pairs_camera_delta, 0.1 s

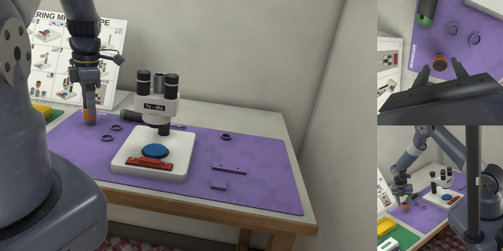R -279 -53 842, -9 90 43, 45 42 -79, 56. Base. Camera 1177, 9 -90 -43

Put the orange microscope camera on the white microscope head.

position x=-1 y=+10 z=+5 rotation rx=+0.1 ry=+0.0 rz=+0.0
